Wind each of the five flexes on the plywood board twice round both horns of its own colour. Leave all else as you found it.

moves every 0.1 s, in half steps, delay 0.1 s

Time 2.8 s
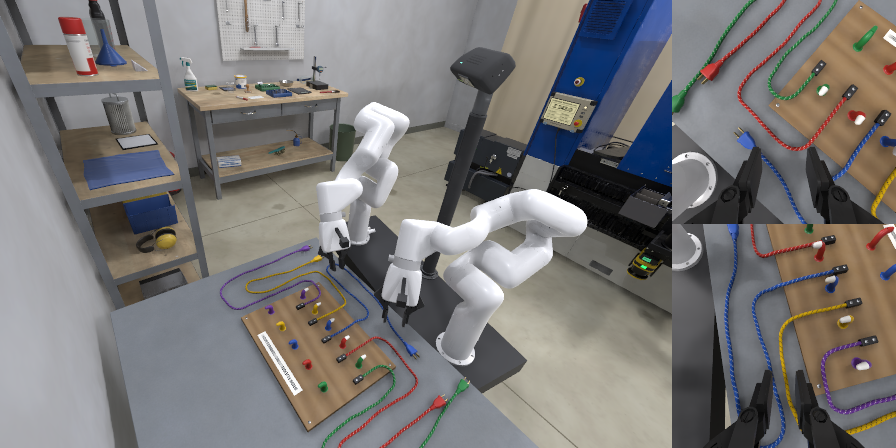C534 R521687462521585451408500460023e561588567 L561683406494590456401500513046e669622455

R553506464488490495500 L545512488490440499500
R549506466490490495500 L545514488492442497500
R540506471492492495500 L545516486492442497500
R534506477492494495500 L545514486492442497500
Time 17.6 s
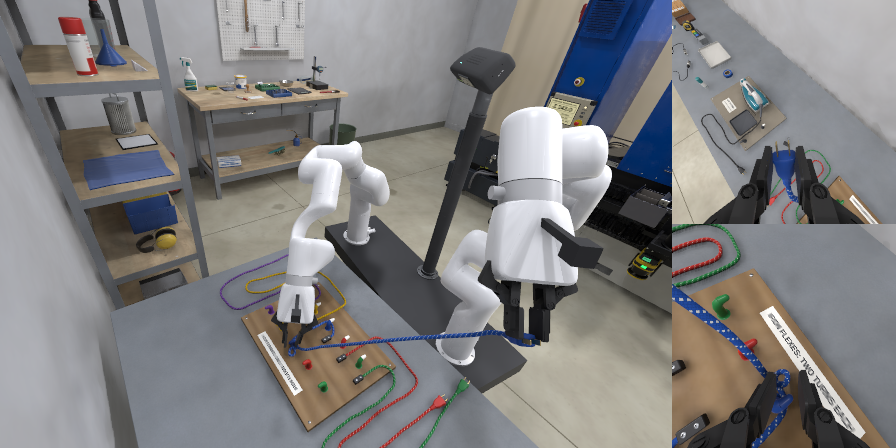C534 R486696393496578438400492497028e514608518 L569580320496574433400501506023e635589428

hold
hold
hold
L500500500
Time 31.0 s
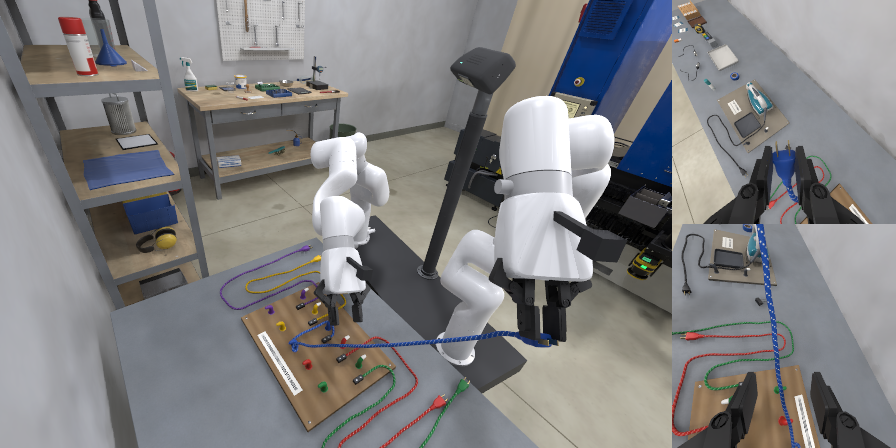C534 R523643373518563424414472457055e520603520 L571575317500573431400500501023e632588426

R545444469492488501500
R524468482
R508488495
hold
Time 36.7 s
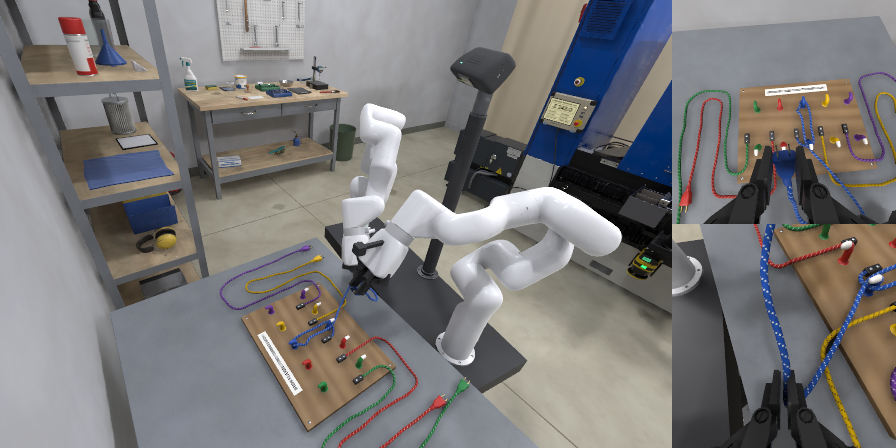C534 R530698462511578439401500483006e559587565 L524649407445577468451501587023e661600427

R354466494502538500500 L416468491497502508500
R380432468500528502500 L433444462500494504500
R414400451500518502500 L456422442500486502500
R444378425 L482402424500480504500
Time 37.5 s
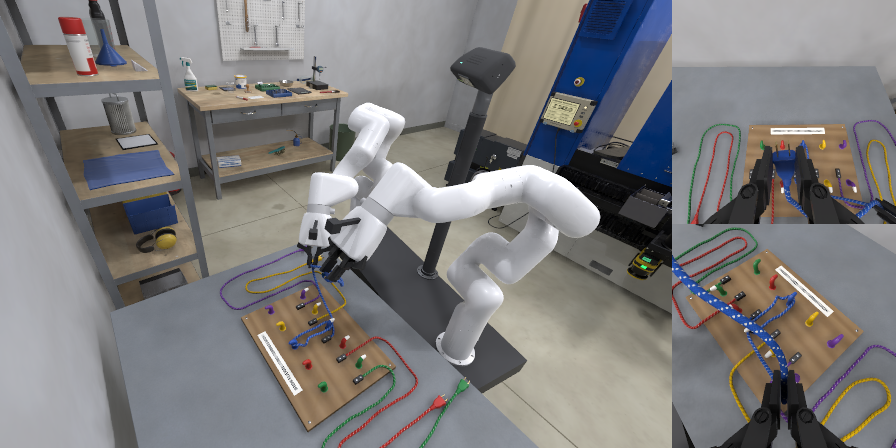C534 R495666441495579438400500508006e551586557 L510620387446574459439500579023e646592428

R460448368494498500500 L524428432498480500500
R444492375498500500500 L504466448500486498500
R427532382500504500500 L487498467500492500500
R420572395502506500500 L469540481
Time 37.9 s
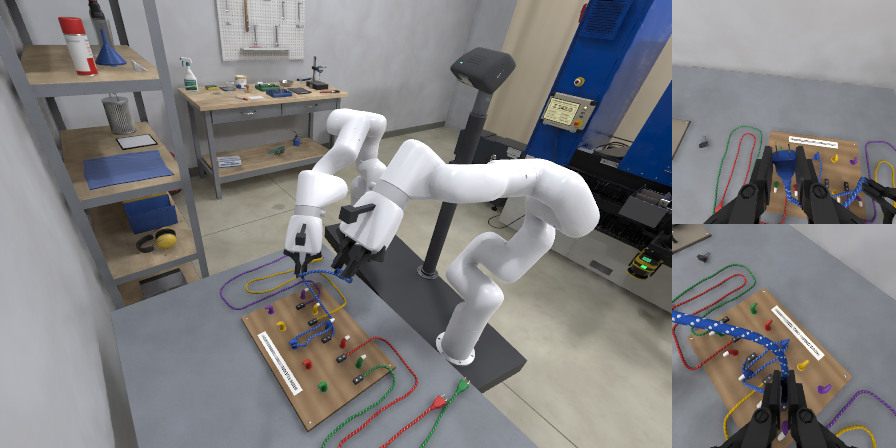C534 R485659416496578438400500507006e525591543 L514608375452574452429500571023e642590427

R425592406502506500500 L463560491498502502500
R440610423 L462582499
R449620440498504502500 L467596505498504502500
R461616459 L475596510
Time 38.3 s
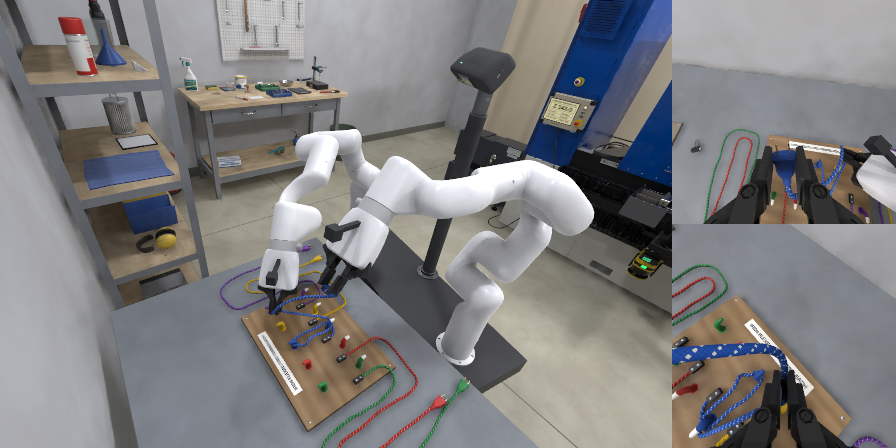C534 R472678398495580440400501510006e509606525 L506621373452573452429500571023e638589426

R472604474 L488586505500504502500
R486588475 L502570498500502500500
R499574466500500502500 L515558489500498500500
R518546451500496502500 L528542480500494500500
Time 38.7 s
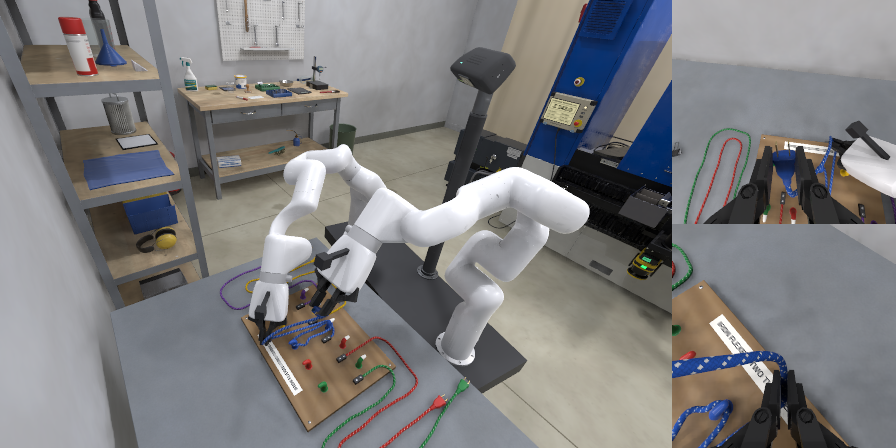C534 R468699391494579439401501510006e504618516 L505638373451573452431501572023e636589427

R528518446500492504500 L540522473500490500500
R538500447498492504500 L548506474502488500500
R548496452498490502500 L554500478502490498500
R555488464498490502500 L563490485502490496500
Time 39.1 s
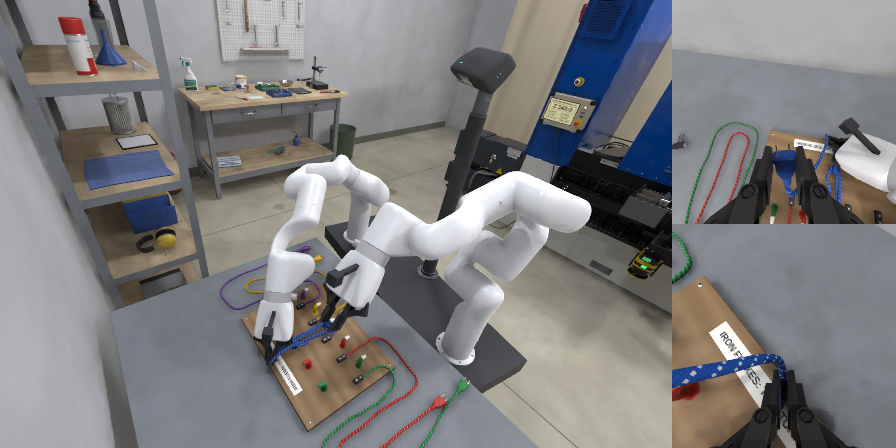C534 R475704382497580439400500505006e506623509 L513642368454573449426500567023e641591430

R562482475496490502500 L564482497502492496500
R563468493496492502500 L563478513
R561458509498492500500 L556476527502500498500
R554454528 L549476542504506496500
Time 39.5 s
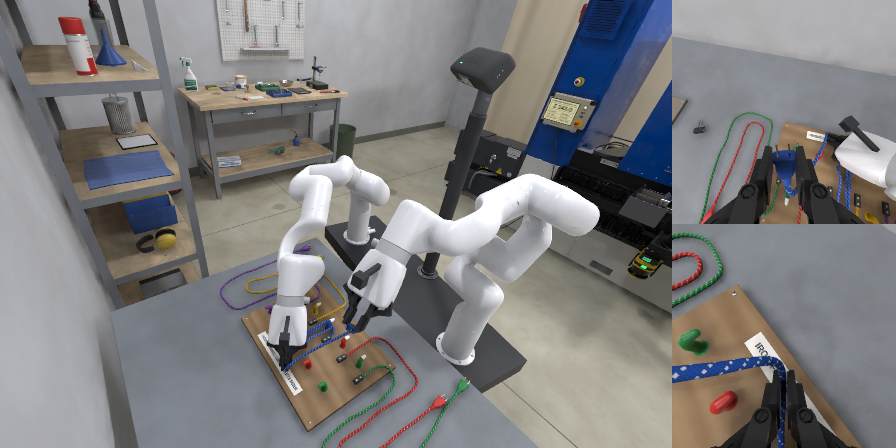C534 R486700380500579438400499499006e510618511 L526639369457574448423500564023e654597434

R544462546500496498500 L542480556507510493500
R536478555 L535490563509512491500
R527494558 L527494566509514491500
R519504540502498498500 L516500545507512493500
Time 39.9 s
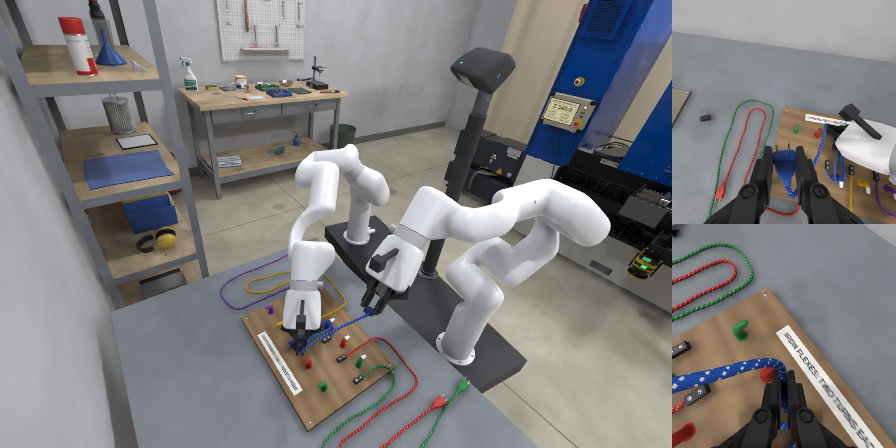C534 R494693389501578438400499497006e512609519 L534635380456578454428500569023e664604433

hold
R508498503
hold
hold
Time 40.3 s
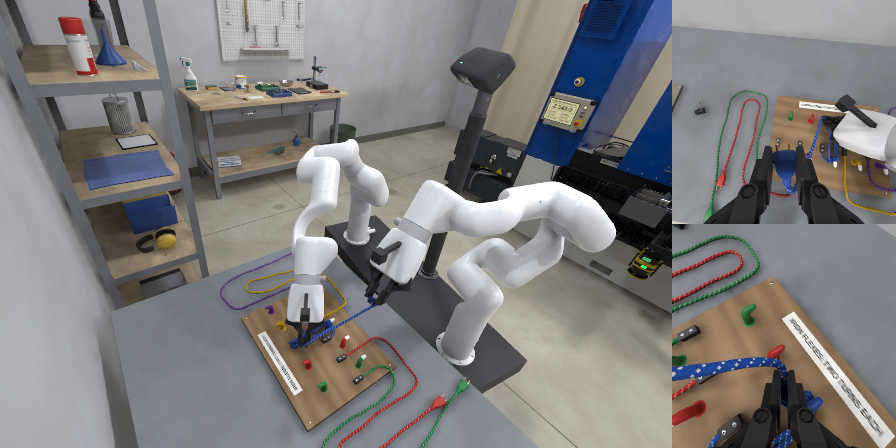C534 R495694393502579438400499497006e512607520 L535636384457580458431500572023e665604432

L500500500
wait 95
R508496499
hold
hold
hold
hold
hold
hold
hold
hold
hold
hold
hold
hold
hold
hold
hold
hold
hold
hold
hold
hold
hold
hold
R500500500500500500500
hold
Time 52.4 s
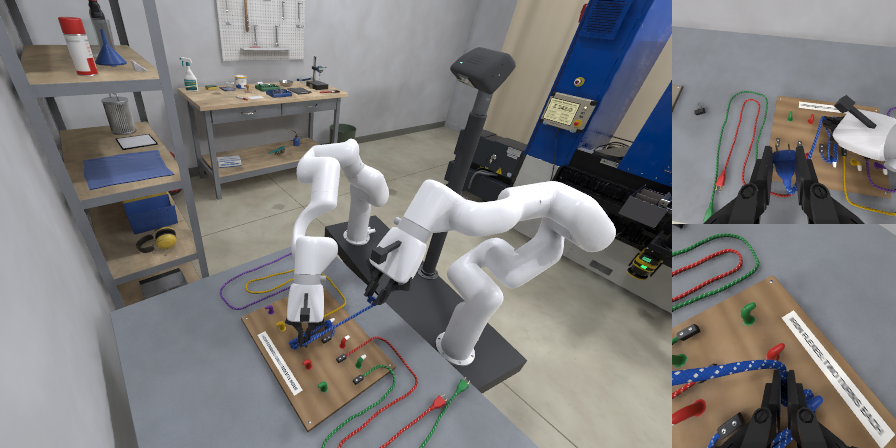C534 R495694393501579438400499497006e512608520 L535636384457580458431500572023e665604432

hold
hold
R500500500500500500500
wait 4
R500500500500500500520
hold
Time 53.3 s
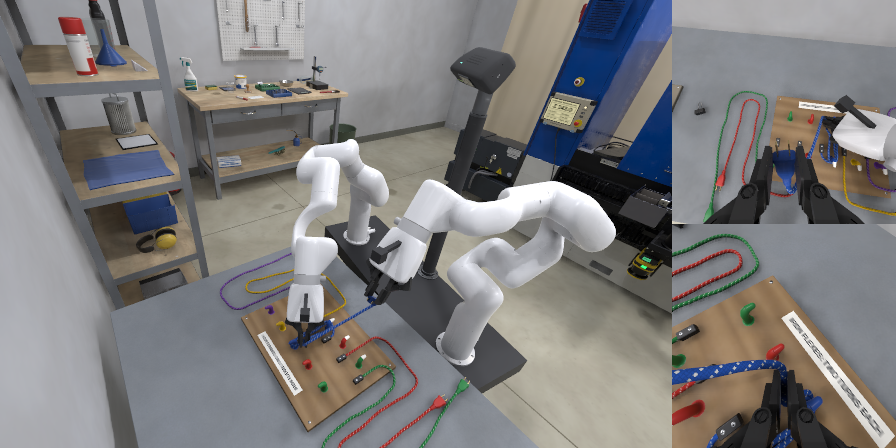C534 R494694392501579438400499497006e512608520 L535636384457580458431500572023e665604432

hold
R498500502
hold
hold
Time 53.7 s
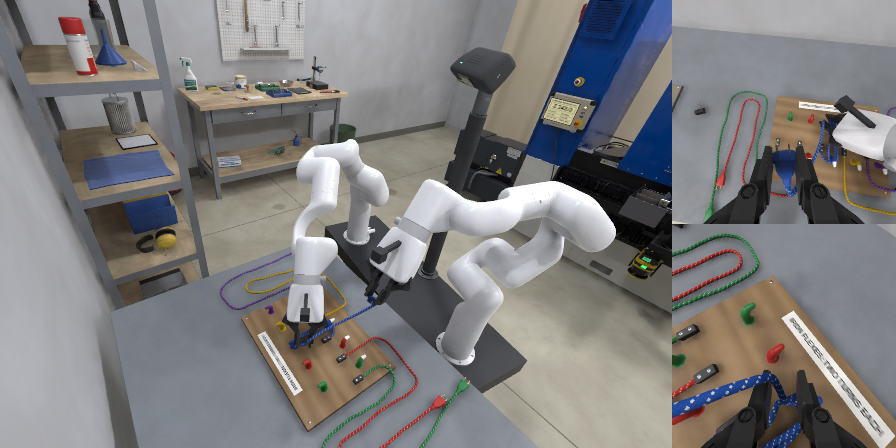C534 R494694393501578438400499497026e512608520 L535635384457580458431500572023e665604432

R502496506
R504484520
R505472535
R504468546
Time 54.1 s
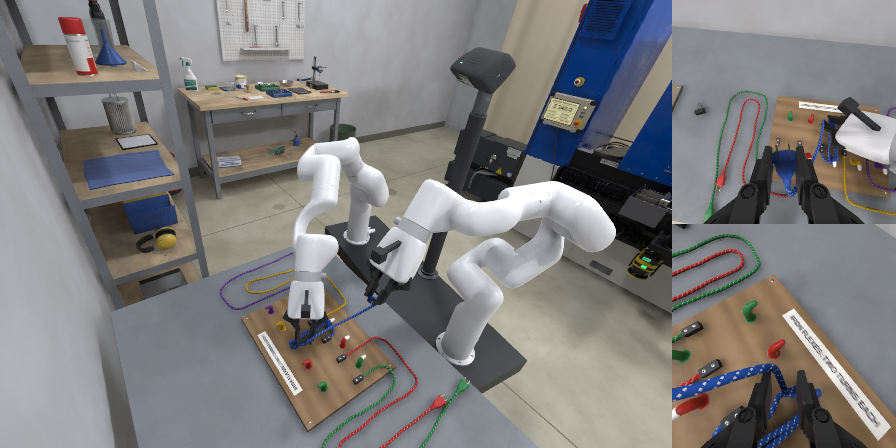C534 R495691396501578438400499497026e513604524 L535636384457580458431500572023e665604432

R498470554502500498500 L507502511500506498500
R487466557 L517508534502520496500
R470462552500504500500 L527516558503534492500
R444462544500512500500 L530530577505546486500
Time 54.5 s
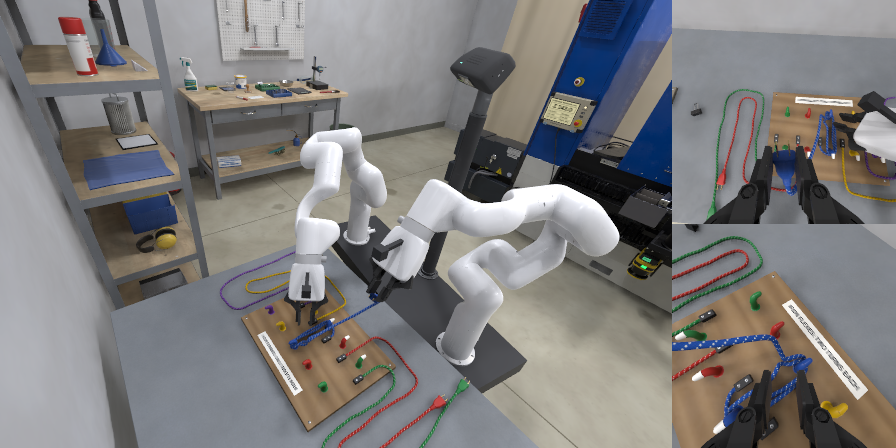C534 R493684407501578438400499498026e514598534 L538637390454581464440501580023e670608428

R421460536502518498500 L527542586507552483500
R409460529502518498500 L525554590507552483500
R414462527500518500500 L520560596505554486500
R422468524500516500500 L516562600503554490500
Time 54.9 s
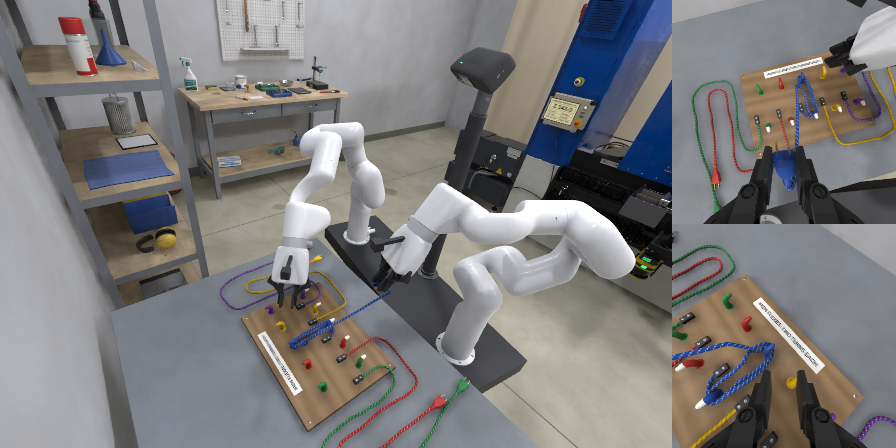C534 R476676414493579439401499510026e515595539 L543647409453587484473503596023e677614416

R442476517500512500500 L512560601505554492500
R469488508 L510560601504554494500
L510564597504554494500
L513570591502554494500
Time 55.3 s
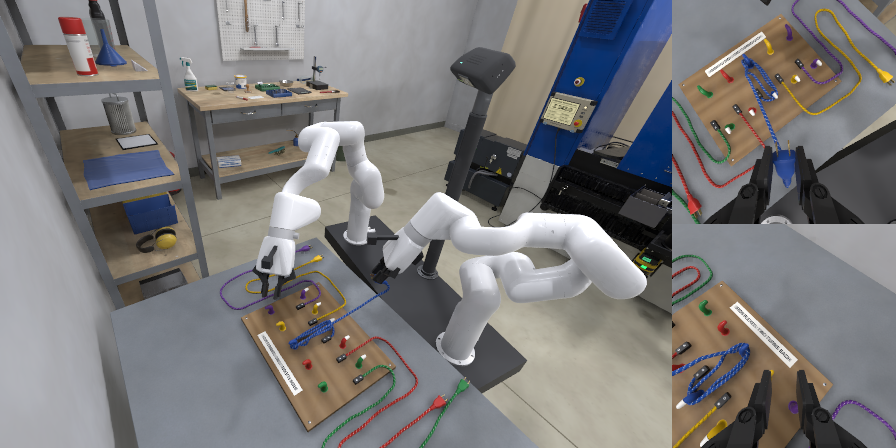C534 R468673416490579439401500516026e515595541 L545660429454589503511502599023e677616402

L515578584503556492500
L519588568505556488500
R502500500 L520598552505556486500
L521602544505554486500
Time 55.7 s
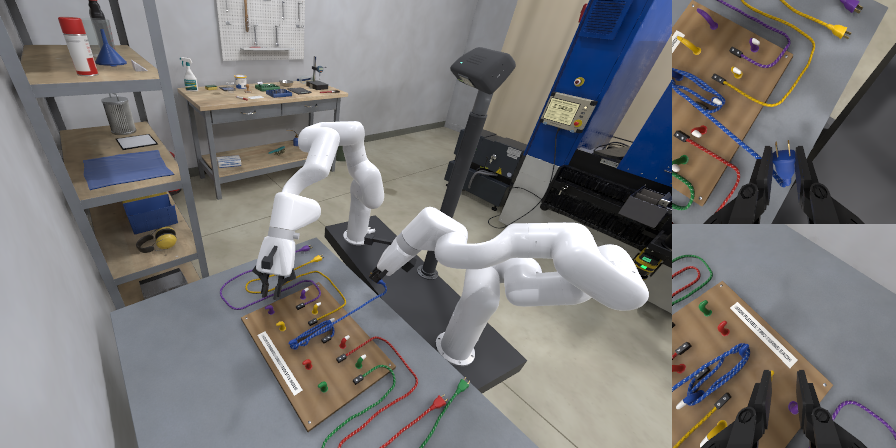C534 R468673416490579439401499516026e515595541 L548677443465591521549499587023e667609391

L518600546505556488500e403442464
L508588555507554493500
L495572566508556497500
L480548575510554503500
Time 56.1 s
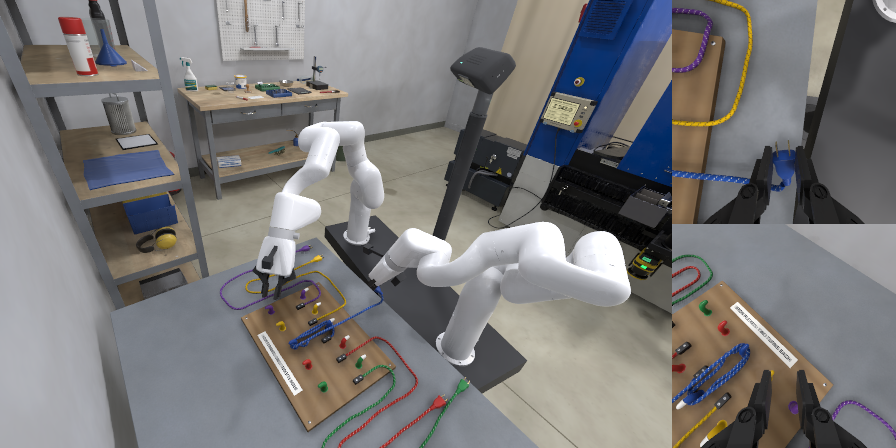C534 R468673416490579439401499516026e515595541 L550694455480592535579494561023e643596386

L468528576511552507500
L462512573511552511500
L454504569511552513500
L449504566509554511500
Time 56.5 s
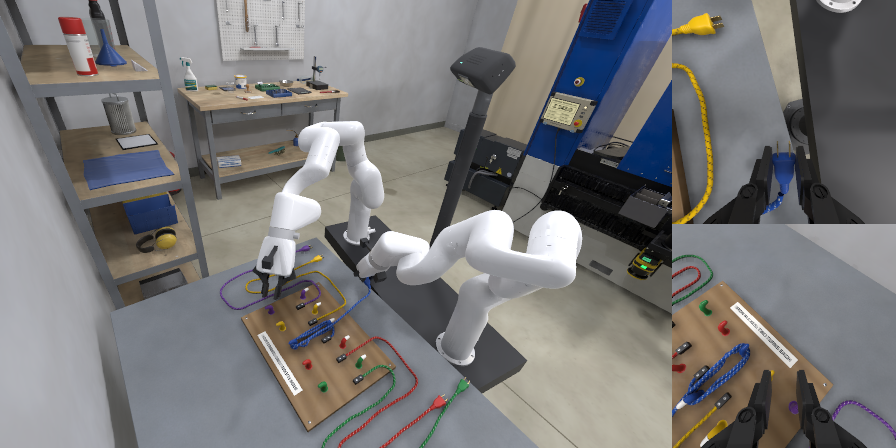C534 R468673416490579439401499516026e515595541 L542698469490588546596497526023e617590389

L445514558505548506500e394498542
L440526543504536504500
L444534528502520504500
L454534518502508504500
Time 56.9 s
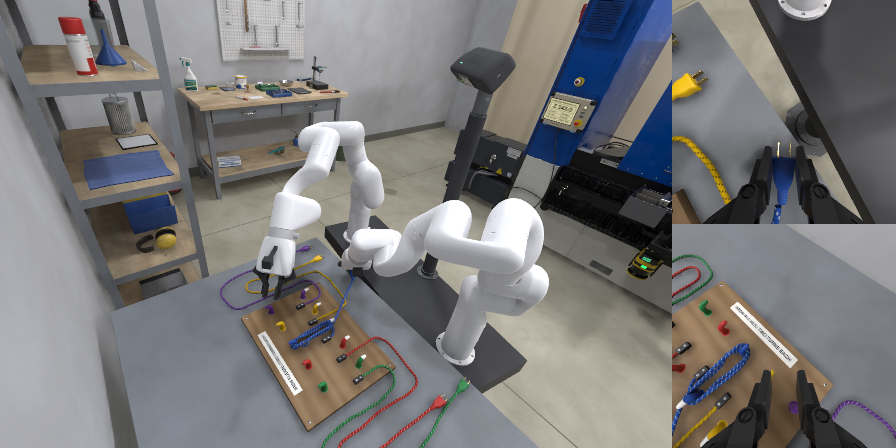C534 R468673416490579439401499516026e515595541 L531703478501587549600499500023e598590398

L471526510
L487514507
L495502508502500502518
hold
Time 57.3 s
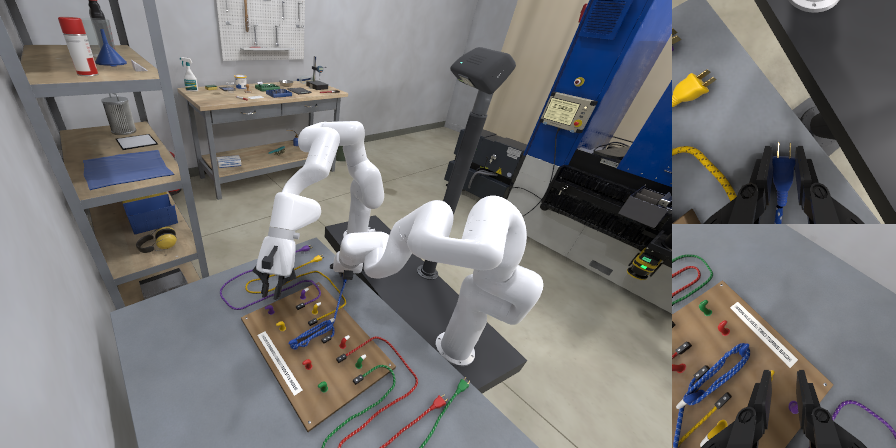C534 R468673416490579439401499516026e515595541 L527706478500587549600500499025e593592400

hold
hold
hold
hold
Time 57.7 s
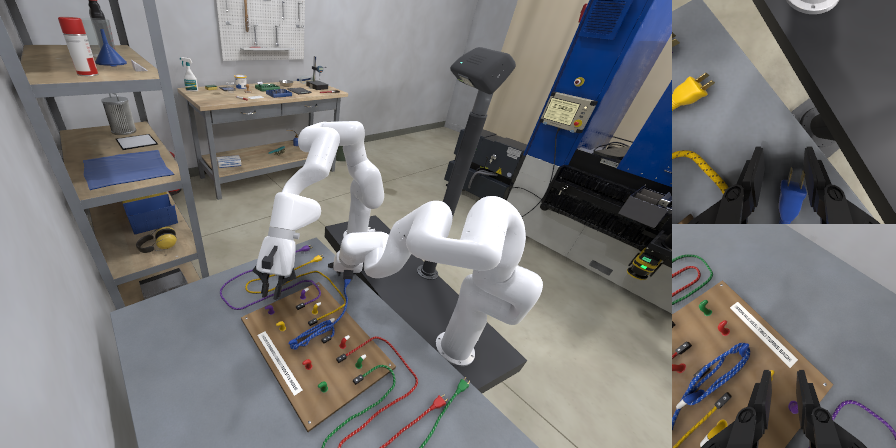C534 R468673416490579439401499516026e515595541 L527706479500587550600500498041e592592400

L498470500
L500438498500498500500
L505412490498486500500e580482484
L514414475494470498500e588490459
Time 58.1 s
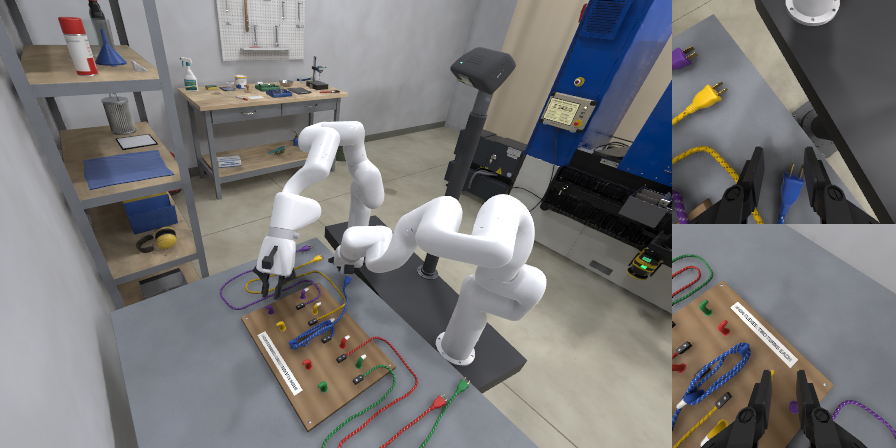C534 R468673416490579439401499516026e515595541 L527696478498587549600501503041e602589399

L524428446492456497500e603502438
L539452419490448497504e619514437
L548480400488444495500e631522448
R502500498500500500503 L553494394488442495500
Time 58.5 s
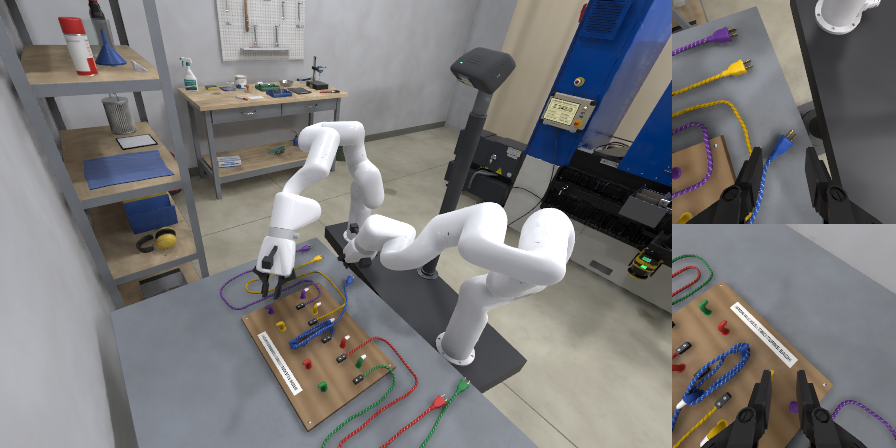C534 R468673416490579439401499516026e515595541 L534685464483590541593501537045e625592387

R525504494500496500500 L555506392489442491500
R553508490500490500500 L553506392491442491500
R585512485500484500500 L553506392491440491500
R598514480500482500500 L555506392491440491500
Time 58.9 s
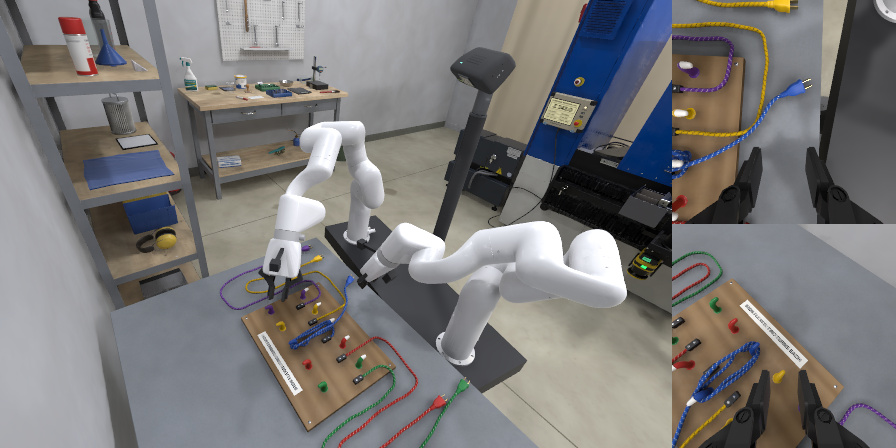C534 R478674414493579439400499510029e517594540 L545686442473593527571500571045e654602385

R612518479500478498500 L557506390491440489500
R618520477500478500500 L557506390493442489500
R618520477500478500500 L555506392493442487500e597588570
R622520476500476500500 L555504390495440488500e576578582
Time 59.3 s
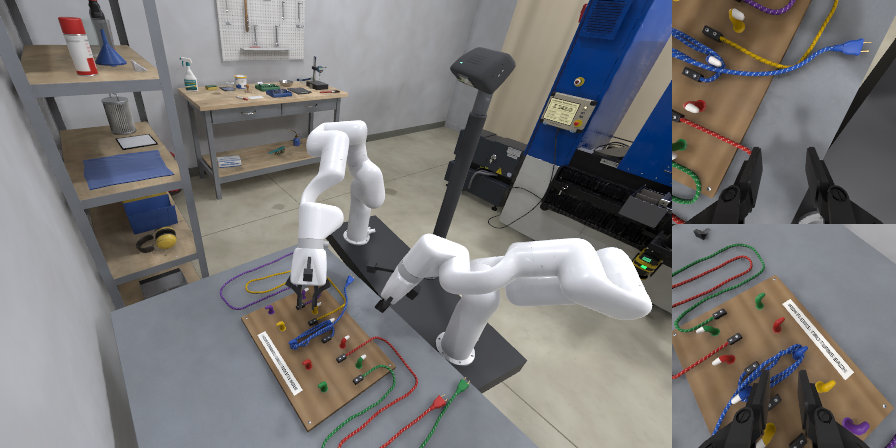C534 R501678410503579439400499495029e519594538 L556687421471595512537500593045e679620397

R620518478500476500500 L555504390495440488500
R618518479500478500500 L559506392495442488500
R618518477500478500500 L559506392497440486500
R618520477500476500500 L557504392499440486500
